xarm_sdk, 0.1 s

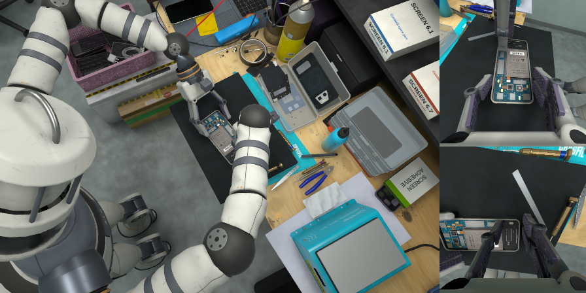R 485 19 42, 0 1 -100, 20 -98 -1, 37. L 441 125 44, 9 -76 -65, -97 -21 12, 73. Camera 313 -166 928, 12 24 -96, 89 -45 0
right.set_servo_cartesian([485.5, 18.9, 42.2, -179.3, -0.4, 11.6])
right.set_gripper_position(259)
left.set_servo_cartesian([440.6, 125.4, 44.3, 169.4, -49.0, -69.6])
left.set_gripper_position(518)

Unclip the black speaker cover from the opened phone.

right.set_servo_cartesian([486.4, 13.9, 42.2, -179.5, -0.4, 11.6])
right.set_gripper_position(257)
left.set_servo_cartesian([440.5, 125.5, 44.7, 169.6, -49.0, -69.9])
left.set_gripper_position(439)
